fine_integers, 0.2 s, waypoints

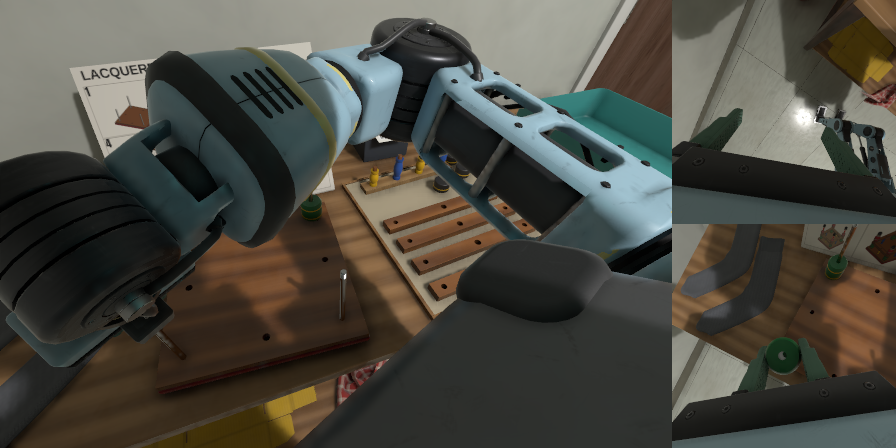R 450 18 162, 48 14 -86, 27 -96 0, 40. L 303 547 156, 0 0 -100, 0 -100 0, 110. Base. Head -39 47. Camera 192 -50 462, 53 -43 -73, -63 -78 0
45027,1814,16182,-29374,-4001,-7918,4006,30319,54749,15617,-31414,-18,-12,11000,0,0,0,-6793,8187

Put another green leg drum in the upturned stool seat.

45028,1816,15438,-29376,-4004,-7916,3023,30316,54773,15596,-31416,-18,-8,11000,-10,-12,-1,-6781,8187
